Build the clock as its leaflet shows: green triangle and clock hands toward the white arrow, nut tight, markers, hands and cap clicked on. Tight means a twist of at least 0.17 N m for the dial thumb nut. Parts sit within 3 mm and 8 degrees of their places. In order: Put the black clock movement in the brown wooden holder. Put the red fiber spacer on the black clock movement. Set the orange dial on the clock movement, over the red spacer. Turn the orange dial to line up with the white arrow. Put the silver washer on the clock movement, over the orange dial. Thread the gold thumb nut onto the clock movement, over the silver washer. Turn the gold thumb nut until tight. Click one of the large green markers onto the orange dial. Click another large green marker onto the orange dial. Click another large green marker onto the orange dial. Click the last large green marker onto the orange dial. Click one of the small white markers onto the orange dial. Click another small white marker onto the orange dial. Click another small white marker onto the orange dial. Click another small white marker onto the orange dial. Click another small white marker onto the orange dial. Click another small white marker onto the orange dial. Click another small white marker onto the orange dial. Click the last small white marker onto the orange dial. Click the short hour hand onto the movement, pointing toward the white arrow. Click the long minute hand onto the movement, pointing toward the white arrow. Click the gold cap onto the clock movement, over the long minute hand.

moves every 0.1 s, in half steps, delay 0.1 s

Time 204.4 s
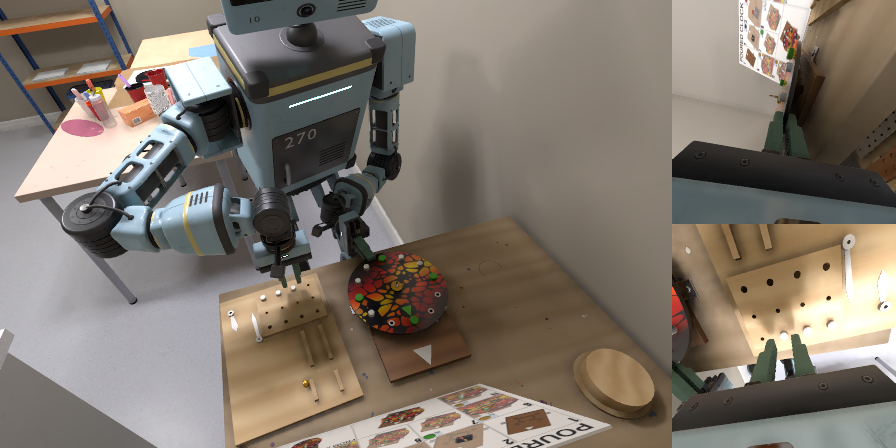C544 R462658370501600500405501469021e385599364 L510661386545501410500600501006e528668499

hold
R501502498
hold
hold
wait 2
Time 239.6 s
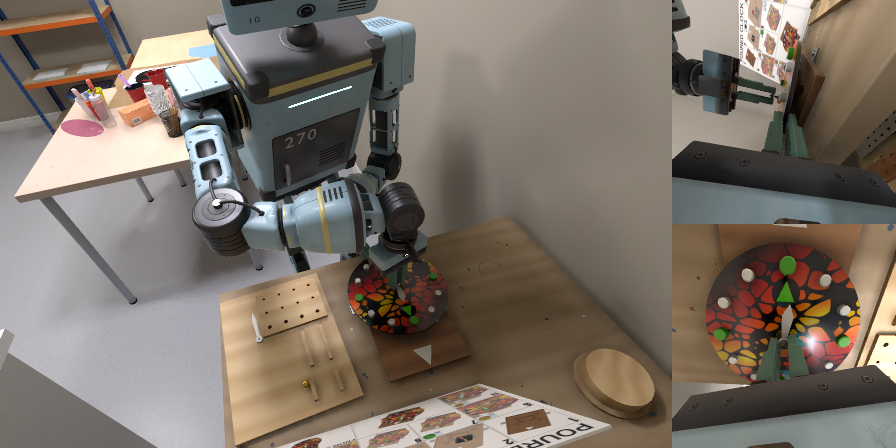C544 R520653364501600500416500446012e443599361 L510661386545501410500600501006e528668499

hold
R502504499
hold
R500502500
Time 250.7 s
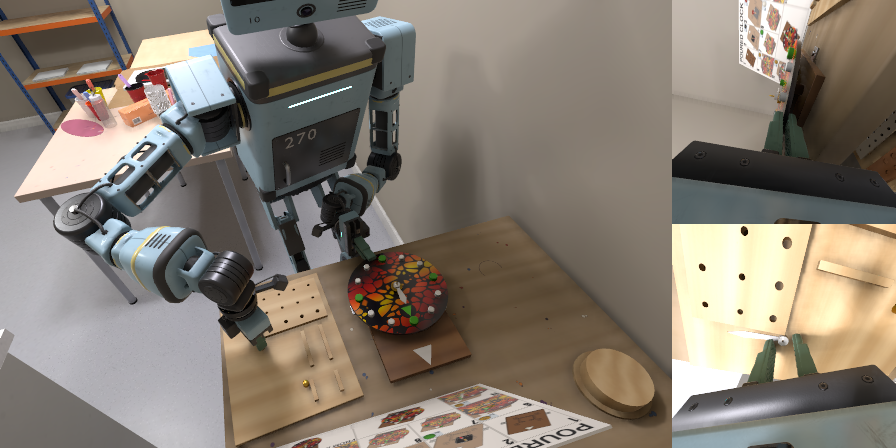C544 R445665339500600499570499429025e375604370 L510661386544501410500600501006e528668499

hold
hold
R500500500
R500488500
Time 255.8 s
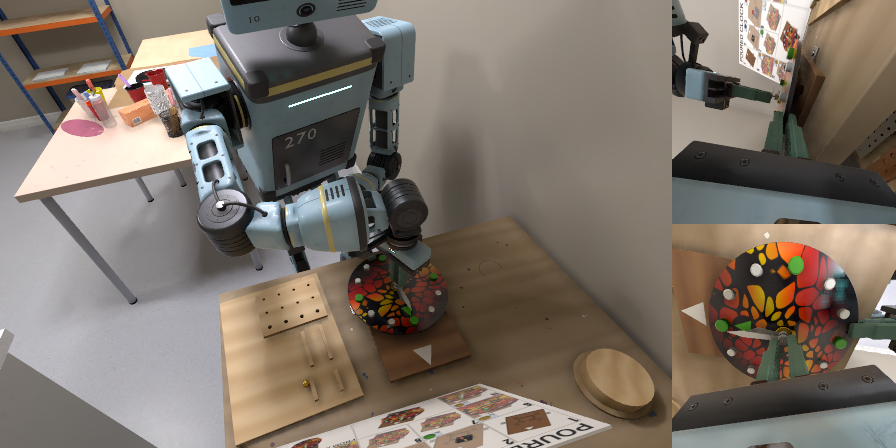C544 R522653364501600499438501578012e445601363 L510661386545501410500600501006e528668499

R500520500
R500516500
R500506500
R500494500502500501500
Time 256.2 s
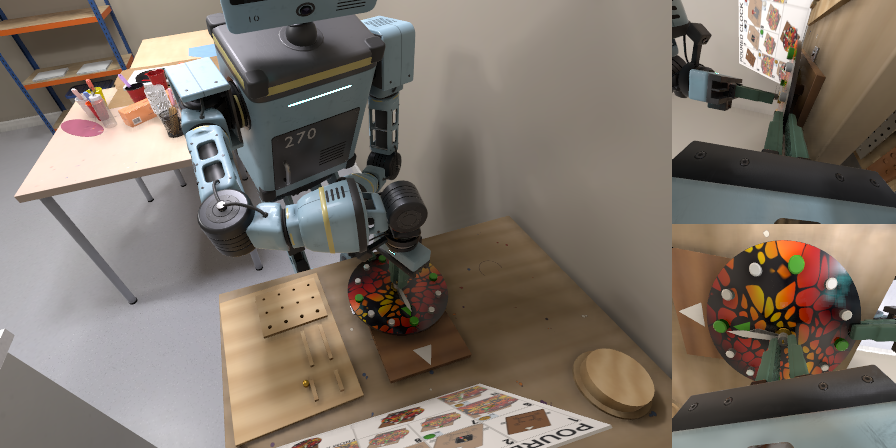C544 R522654364501600499438501578012e445602363 L510661386545501410500600501006e528668499

R500492500
hold
hold
hold
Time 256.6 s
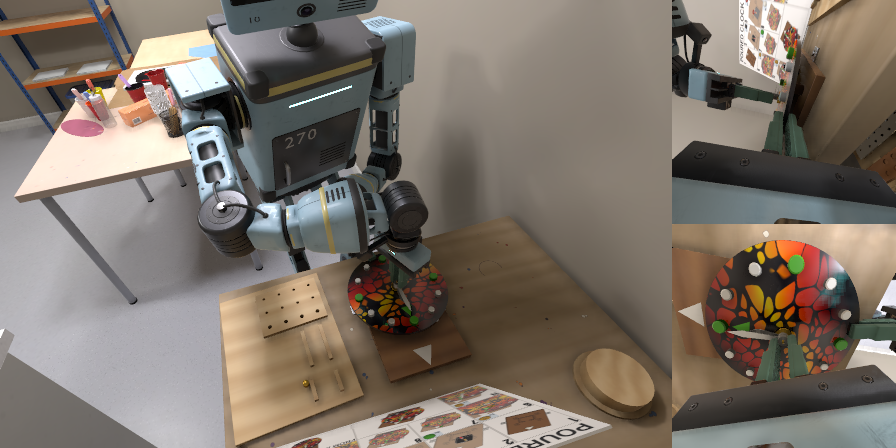C544 R522654364500600500438501578012e445602363 L510661386545501410500600500006e528668499

hold
R501498498
R501502498500500500513
hold
hold
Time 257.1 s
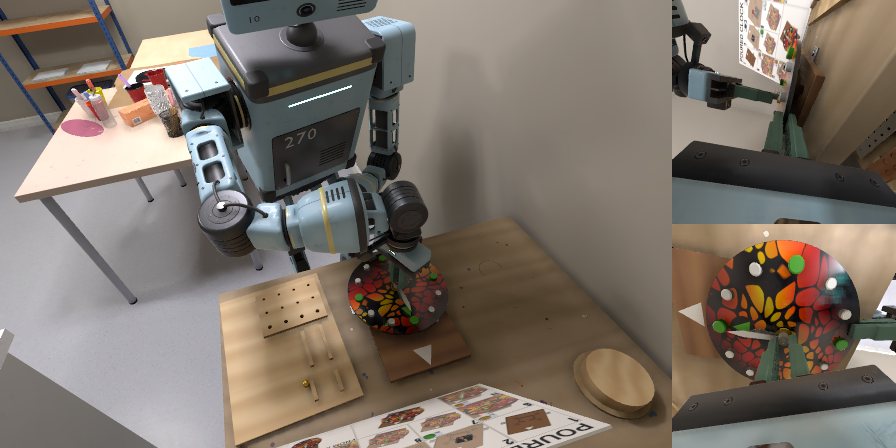C544 R522654364501600500438501579022e445601363 L510661386545501411500600501006e528668499

hold
R499500502
R499488502
R497474497
R479468479500504500500
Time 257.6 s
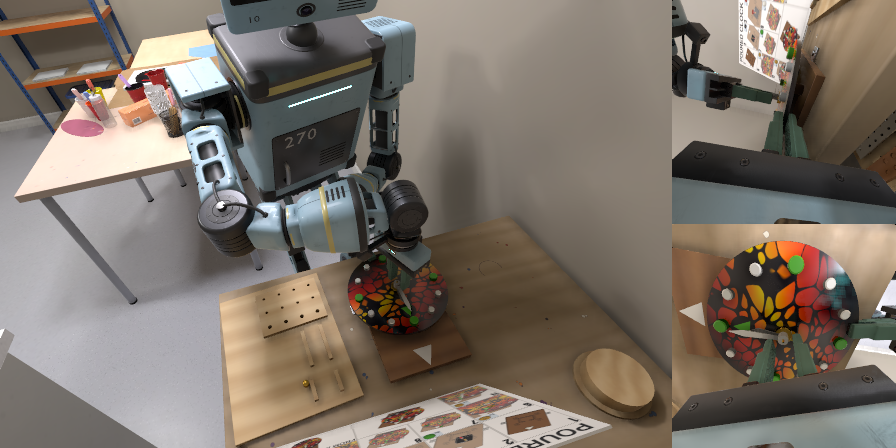C544 R522653364501600500438501578025e445601362 L510661386545501410500600501006e528668499

R455472457500508500500
R427482430500514500500
R410494412502518501500
R400500403502518501500
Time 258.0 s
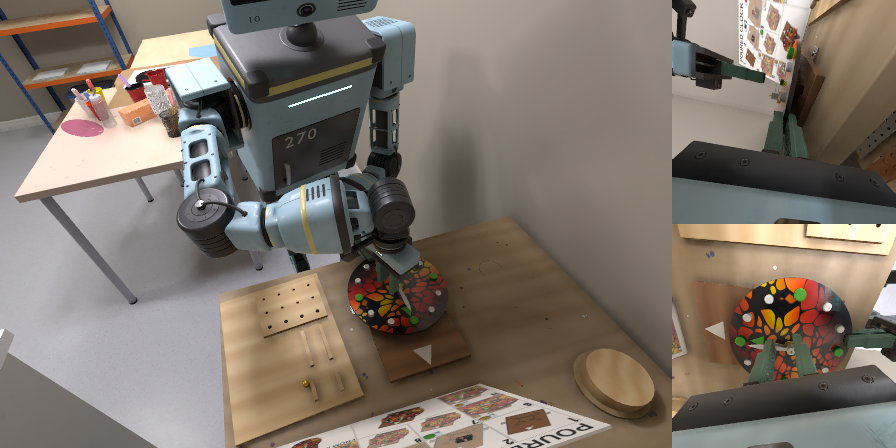C544 R513647356501600499443501582025e436598359 L510661386544501410500600501006e528668499

R400502403499518502497
R399502405499520502500
R401502405500520500500
R403502406500518500500
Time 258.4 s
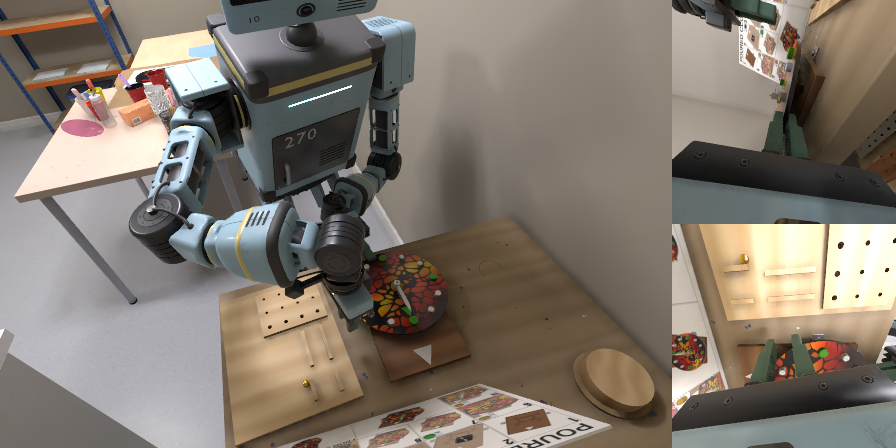C544 R491647335500600500455500589022e418597357 L510661386545501410500600501006e528668499

R411506414500516500500
R435526438500512500500
R461546463499508502500
R484554485
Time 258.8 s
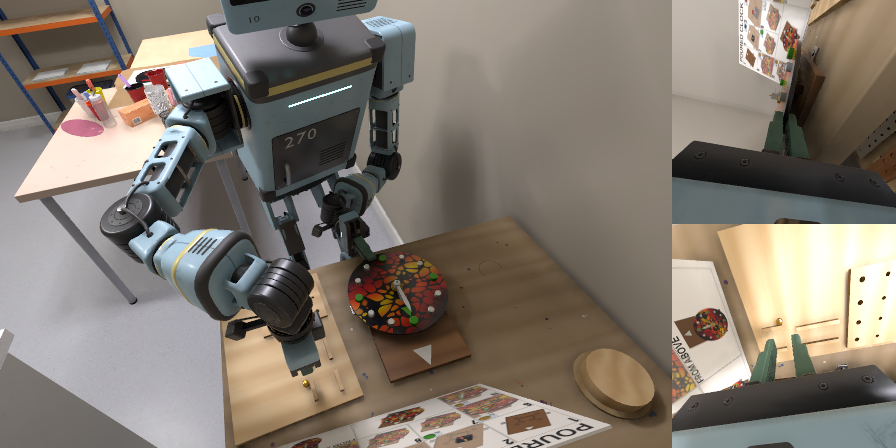C544 R472649317501600500466500594022e407597358 L510661386545501410500600501006e528668499

R497550497
R500536500498500499500
R500522500
R500512500
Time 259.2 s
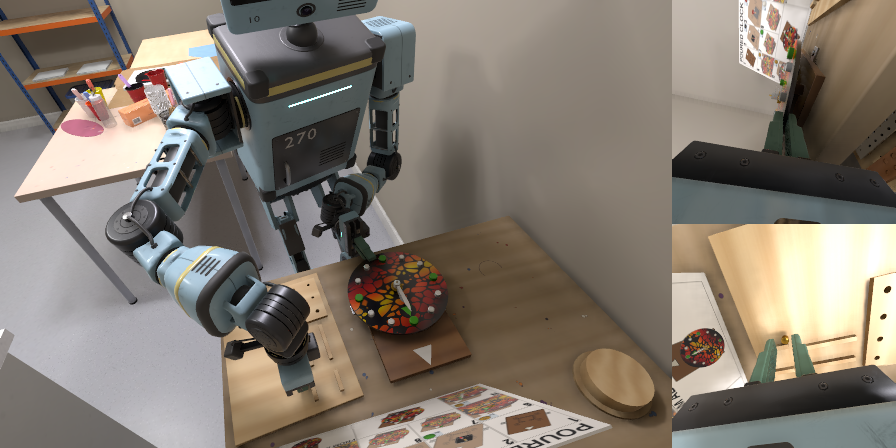C544 R470660315500600500468500595022e407601358 L510661386545501410500600501006e528668499

R502508501
hold
hold
hold
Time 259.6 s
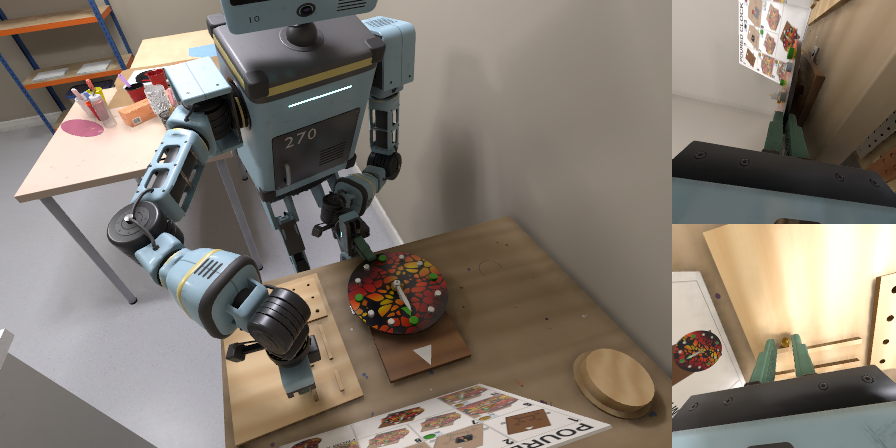C544 R470661315500600500468500595022e407602359 L510661386545501410500600501006e528668499

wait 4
R500510500
R500520500
R499520502
R500514500
R500510500
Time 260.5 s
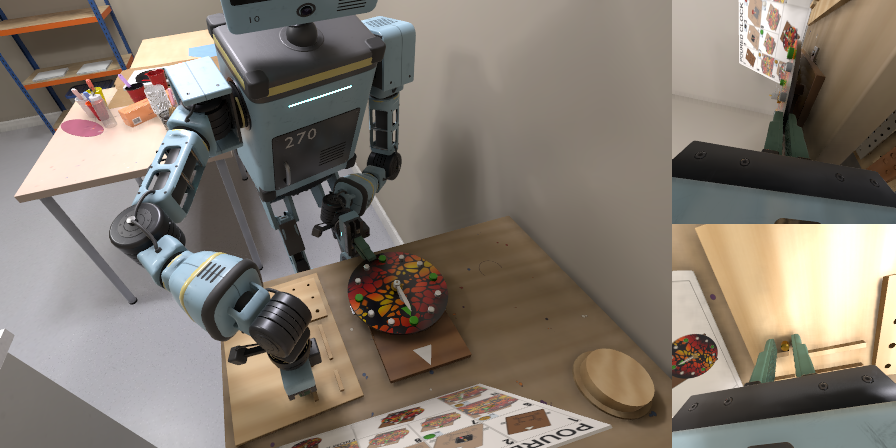C544 R470664316500600500468500595022e407603359 L510661386545501410500600501006e528668499

R500508500
hold
R500502500
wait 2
R500500500
R500496500
hold
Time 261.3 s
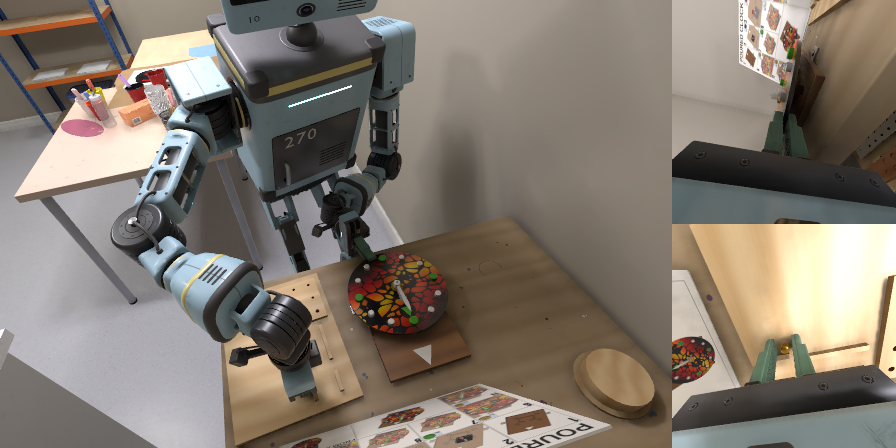C544 R470666316500600500468500595022e407604359 L510661386545501410500600501006e528668499

R500496500500500500478
hold
R501500498
hold
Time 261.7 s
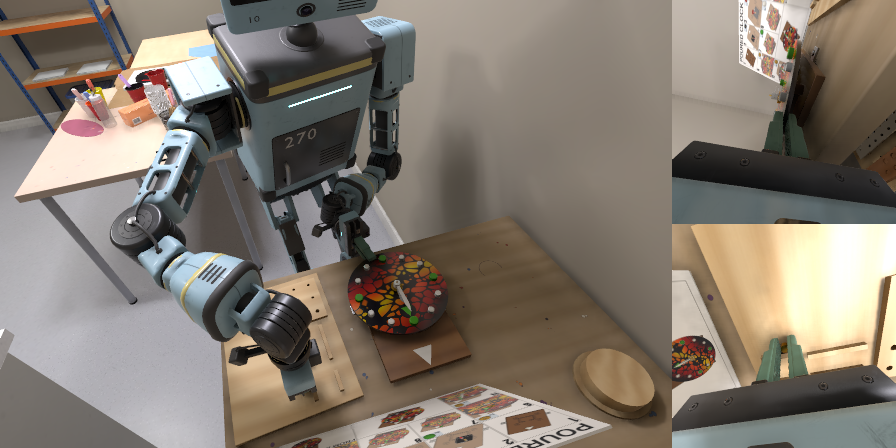C544 R470665316500600500468500595011e407603359 L510661386545501410500600501006e528668499

R500498500
R500486500
R500472500
R500450500
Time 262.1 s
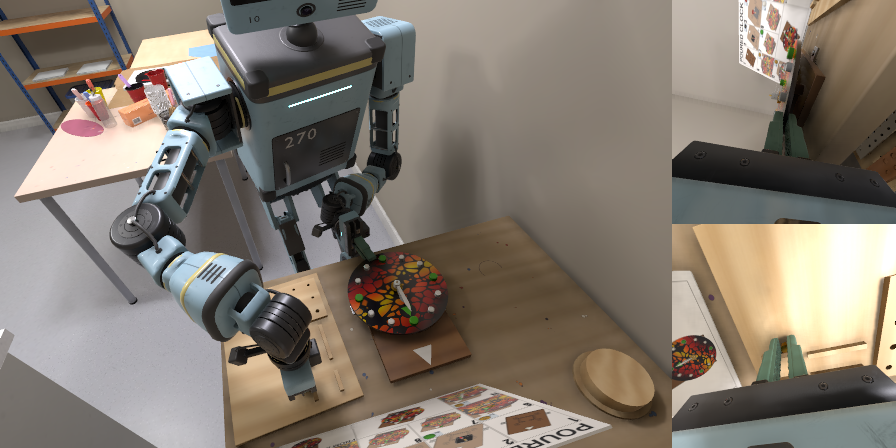C544 R470664316500600500468500595011e407603359 L510661386545501410500600501006e528668499

R504432501500498500500
R517426513500486500500
R536434532502470501500
R566460560502446501500e531478493
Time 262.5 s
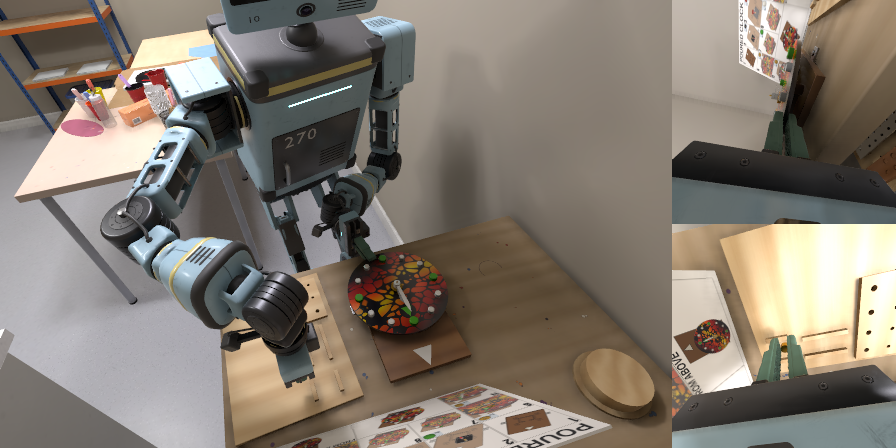C544 R472651317500600499464501593011e407598358 L510661386545501411500600501006e528668499

R588486581500424500500
R599498593500414500500
R601498593500414500500
R601500593500414500500
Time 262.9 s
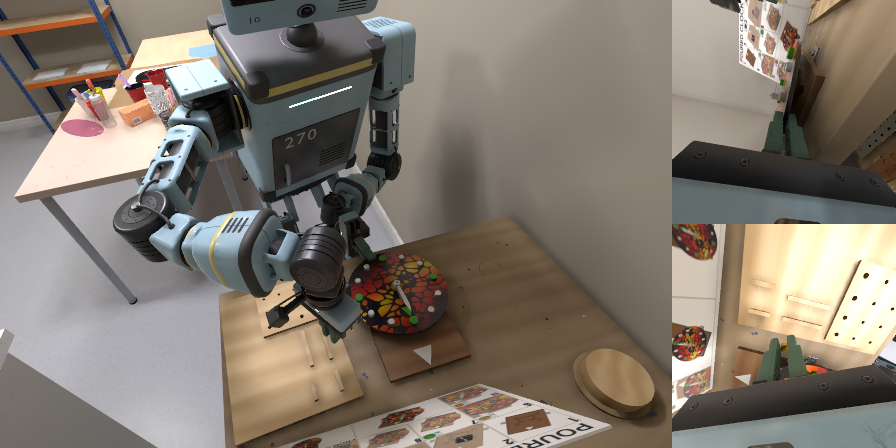C544 R489645333500600500423501563011e416595357 L510661386545501411500600501006e528668499

R602502592500414500500
R599500588500416500500
R590502584500422500500
R567508562500442500500
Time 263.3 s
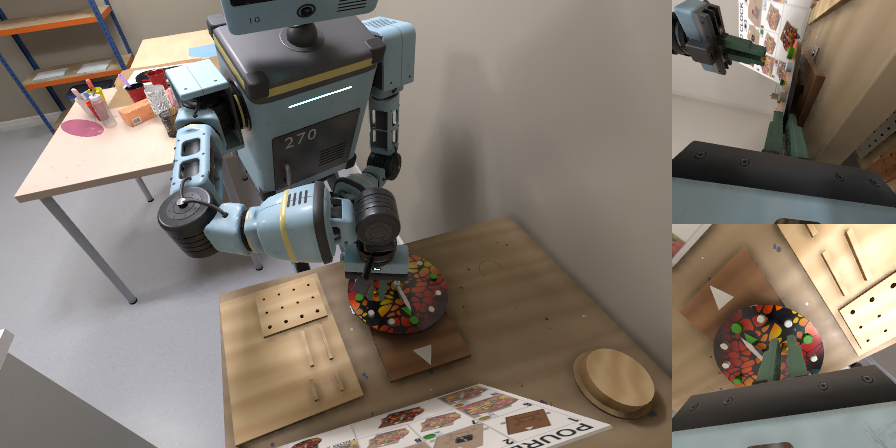C544 R511645353500600499400500504011e435595358 L510661386545501411500600501006e528668499

R543514538500464500500
R519516518502482499500
R506516506
R500512500
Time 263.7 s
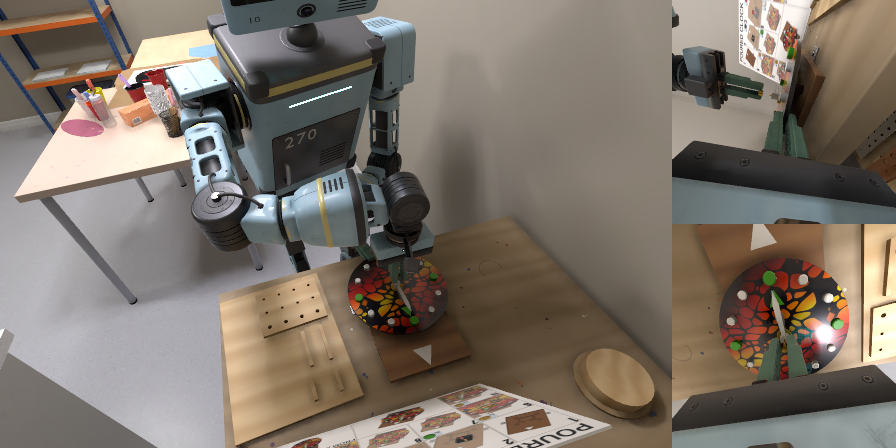C544 R521648362500600500404500472011e445596361 L510661386545501410500600501006e528668499

R500508500
hold
hold
hold
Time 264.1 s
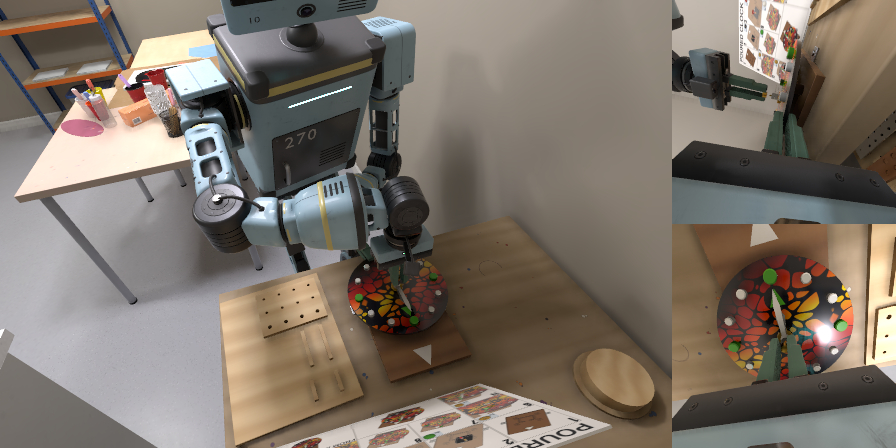C544 R521650362500600500404500472011e445597362 L510661386545501410500600501006e528668499

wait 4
R499504498
R499508498
R499510498
R500508500
R500506500
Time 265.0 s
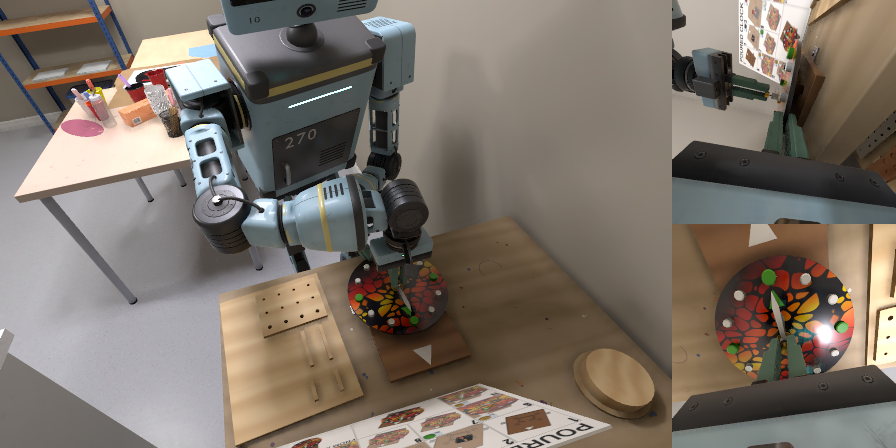C544 R521651362500600500404500472011e444598362 L510661386545501410500600501006e528668499

R500506500
R500504500
hold
hold
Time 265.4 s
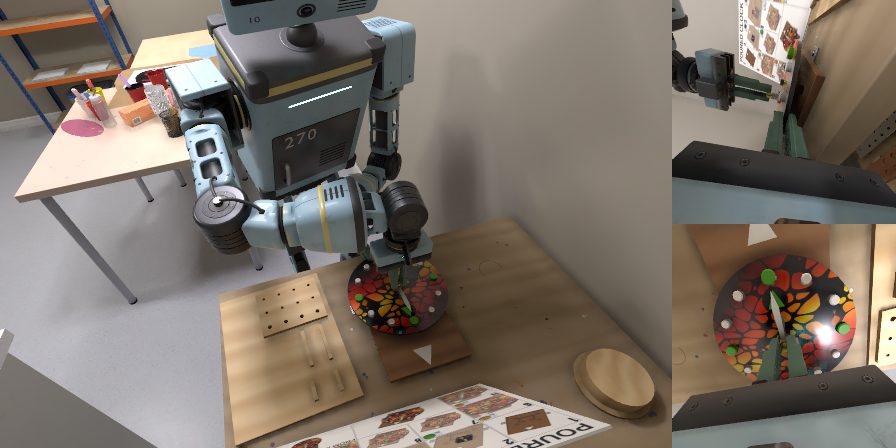C544 R521652362500600500404500473011e444598362 L510661386545501410500600501006e528668499

R500512500
R500522500
R500522500
R500518500
R500504500
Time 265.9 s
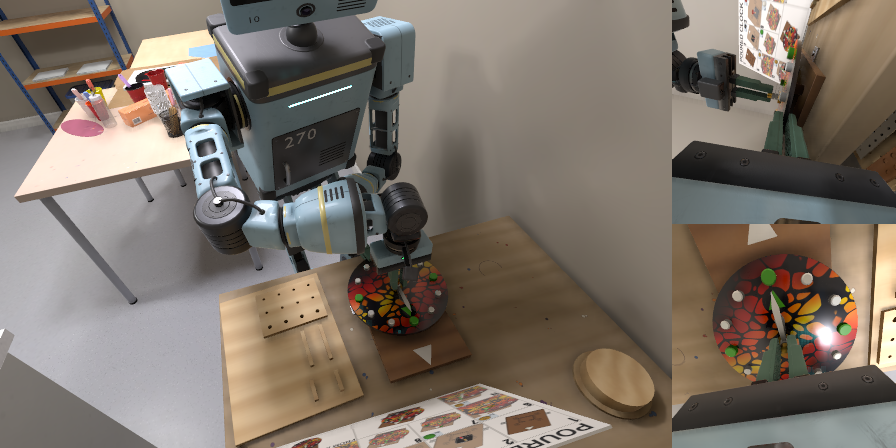C544 R521653362501600500404501472011e444599362 L510661386545501410500600501006e528668499

R500494500
R500490500
hold
hold
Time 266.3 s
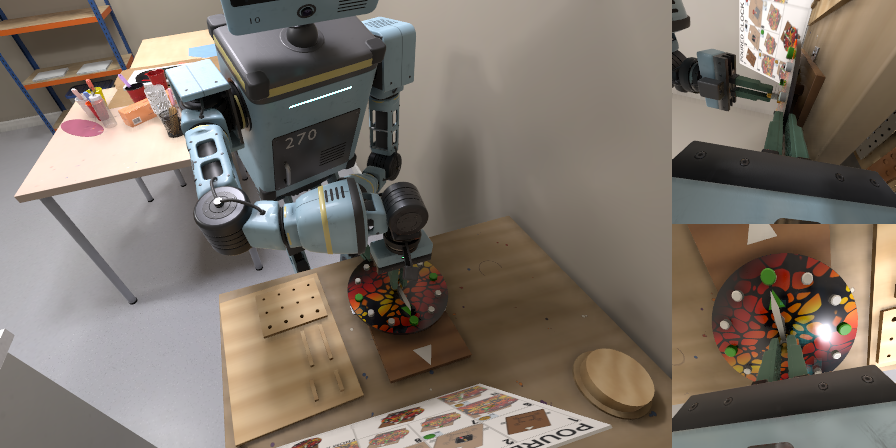C544 R521652362500600500404500472011e444599362 L510661386545500411500600500006e528668499

hold
hold
R501498498
R501502498500500500512 L500504500502500501516
hold
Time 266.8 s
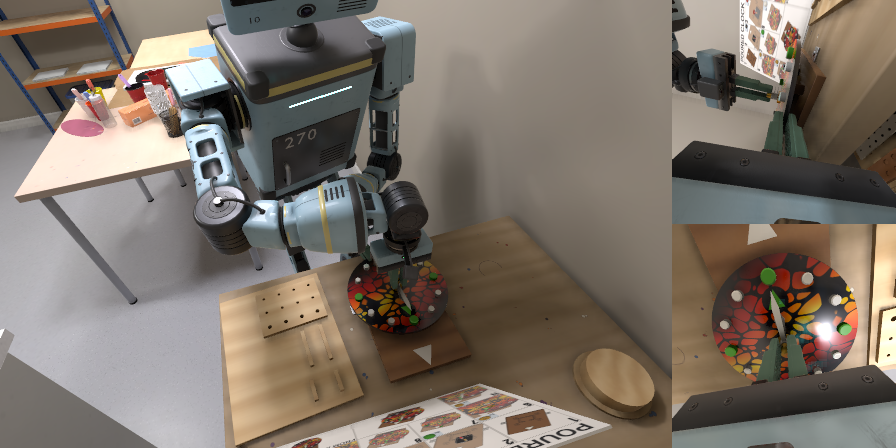C544 R521652362500600500404500472011e444599362 L510661386545500411500600500006e528668499

hold
hold
hold
hold
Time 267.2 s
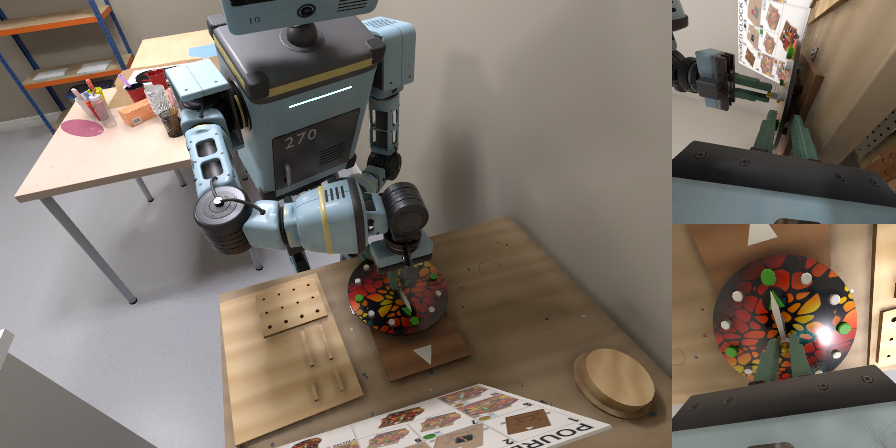C544 R521652362500600500404500472022e445599362 L510662386545501411500600501022e528668499

R498498499 L499500504
R498474499 L489500524
R494448498500500500503 L478500546
R478436491 L472498556
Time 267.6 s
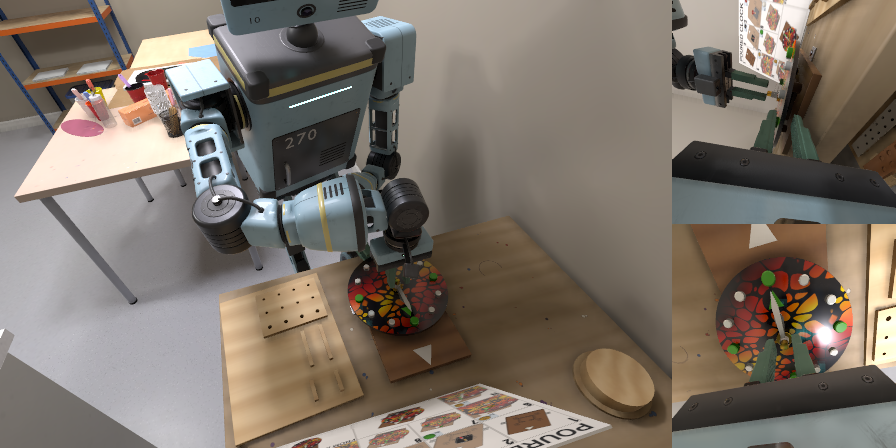C544 R521648362500600500404500472026e444597361 L508662389545501410499600501022e527668500

R453444482500500500505 L472500558
R428460468 L474500551
R408474459499500502504 L480500540
R399480455 L489500522
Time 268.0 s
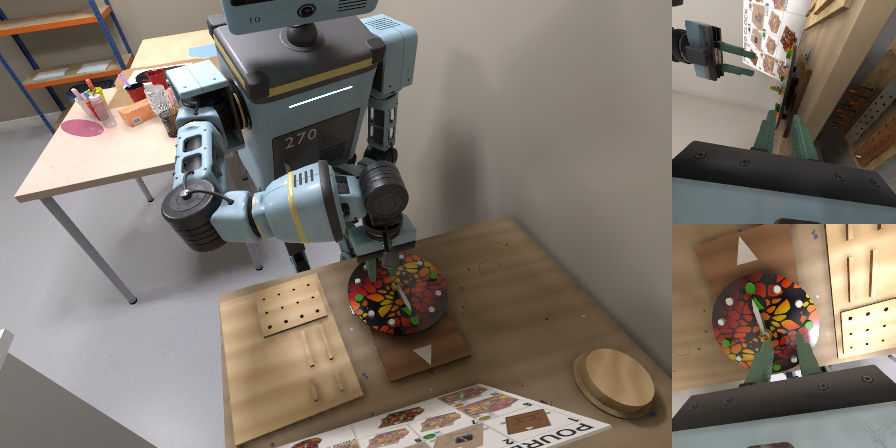C544 R509638357501600500404500473035e435592358 L503661401544501410500600501022e526668510

R400482457500500500504
R410486460
R423488466
R445490475
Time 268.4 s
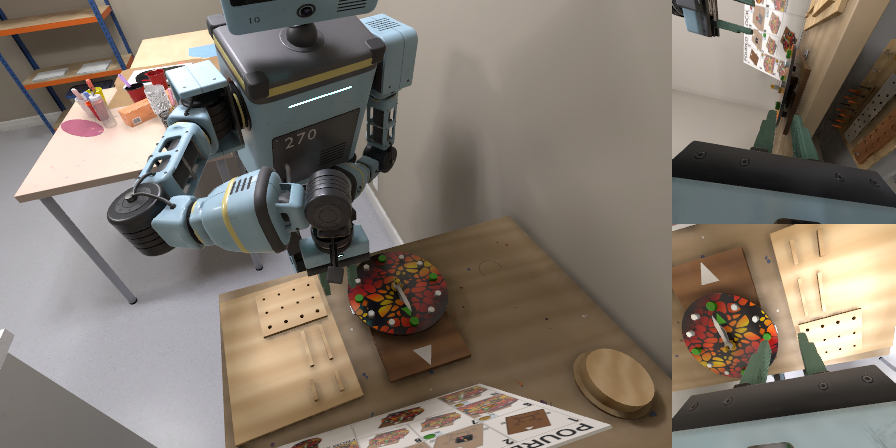C544 R489634348501600499404501472039e415590356 L502661403544501410500600501022e525668512

R465494485
R483498493 L500500500
hold
hold
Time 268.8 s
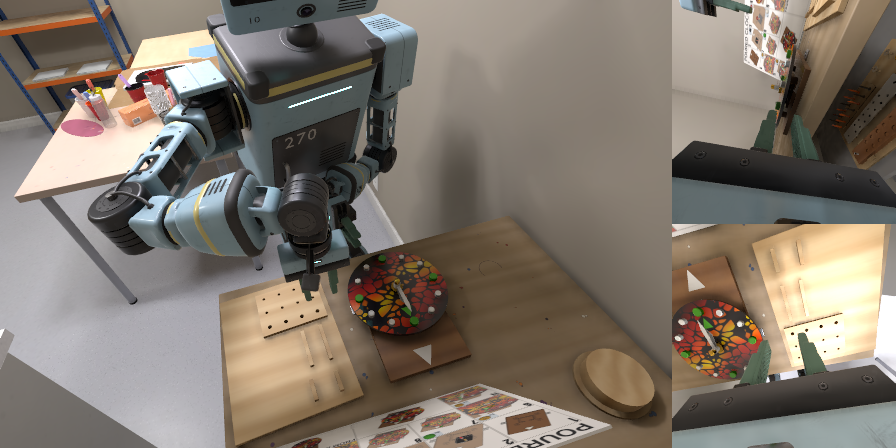C544 R482633345501600499404500472039e407590357 L502661403544501410500600501022e525668512

hold
hold
hold
hold
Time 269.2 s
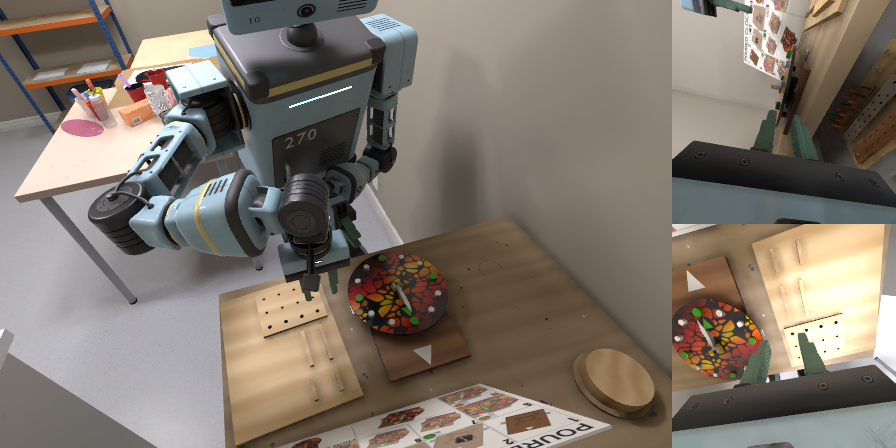C544 R482633345500600499404500472039e407590357 L502661403544501410500600501022e525668512

hold
hold
hold
hold
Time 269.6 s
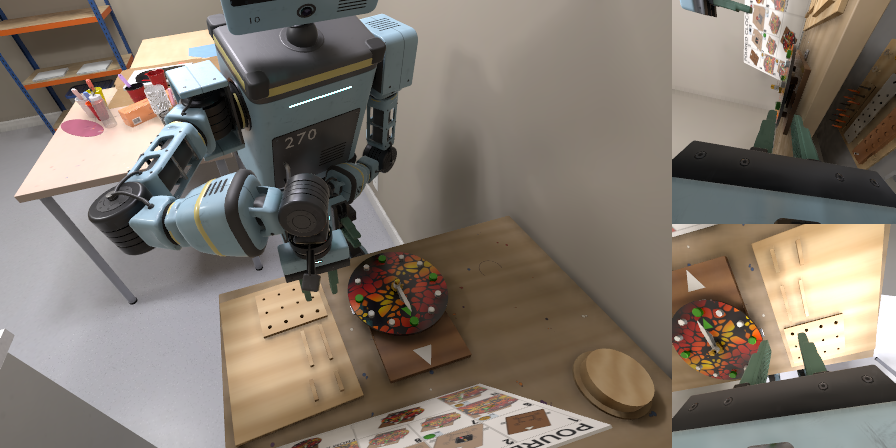C544 R482633345500600499404500472039e407590357 L502661403544501410500600501022e525668512

done
